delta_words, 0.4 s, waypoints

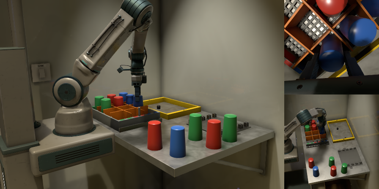R -29 309 1354, 0 100 0, 9 0 100, 48. Base. Camera 413, -1 21 98, 100 3 0

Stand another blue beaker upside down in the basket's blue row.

R down 7 near 1 cw 1 close 3 B500500500
